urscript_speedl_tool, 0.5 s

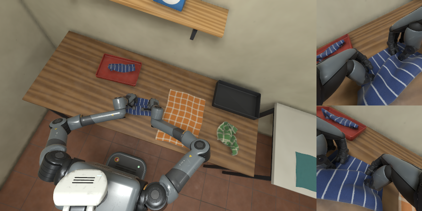R 59 1127 388, -25 97 -2, 23 8 97, 10, tips 17 34 123, 25 61 124, 6 59 124, -13 40 64. L -51 1126 407, 22 96 -14, -27 -8 -96, 14, tips 17 -32 124, 25 -62 125, 6 -62 124, -13 -40 67. Base. Camera 1146, 11 94 33, 99 -11 0

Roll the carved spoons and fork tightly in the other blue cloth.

speedl(in_tool([0.004, -0.001, -0.016, 0.00, 0.00, 0.00]), a=5) # right
rq_move(227) # right
set_thumb([0.000, 0.000, 0.000]) # right
set_index([0.000, 0.000, 0.000]) # right
set_middle([0.000, 0.000, 0.000]) # right
set_ring([0.000, 0.000, 0.002]) # right
speedl(in_tool([0.004, 0.002, -0.015, 0.00, 0.00, 0.00]), a=5) # left
rq_move(216) # left
set_thumb([0.000, 0.000, 0.000]) # left
set_index([0.000, 0.000, 0.000]) # left
set_middle([0.000, 0.002, -0.001]) # left
set_ring([0.000, 0.000, 0.000]) # left
set_base([0.000, 0.000, 0.000])
